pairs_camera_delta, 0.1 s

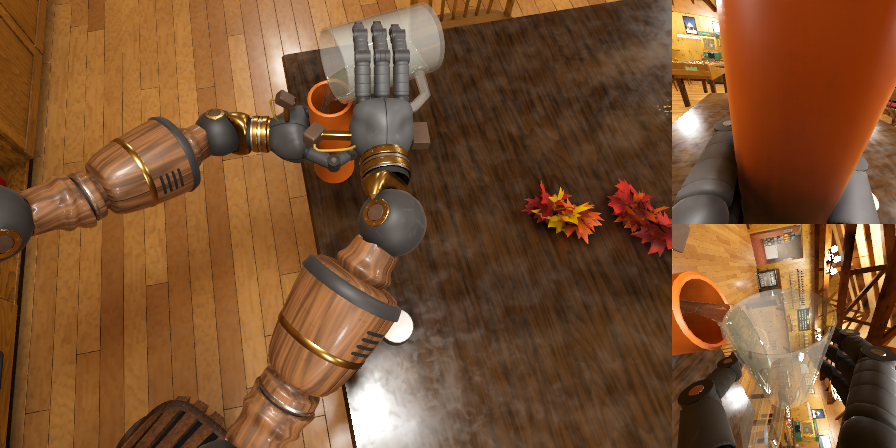R 49 -212 632, -6 -90 42, 4 -43 -90, 88, tips 0 -53 145, 23 52 147, 0 52 147, -23 48 146. L 39 -141 778, 100 4 -2, -4 91 -40, 5, tips 0 18 141, 23 -5 142, 0 -5 142, -23 -5 141. Camera 1701, -2 -40 -91

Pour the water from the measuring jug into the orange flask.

R: position x=-2 y=+0 z=-3 rotation rx=+0.6 ry=+1.3 rz=-0.6 grip=-15 thumb thumb_x=+0 thumb_y=+38 thumb_z=-6 index index_x=+0 index_y=-19 index_z=-1 middle middle_x=+0 middle_y=-19 middle_z=-1 ring ring_x=+0 ring_y=-21 ring_z=-2 | L: position x=+0 y=+0 z=-1 rotation rx=+0.0 ry=-0.3 rz=+0.1 grip=-5 thumb thumb_x=+0 thumb_y=-14 thumb_z=-4 index index_x=+0 index_y=+5 index_z=-1 middle middle_x=+0 middle_y=+6 middle_z=-2 ring ring_x=+0 ring_y=+8 ring_z=-3
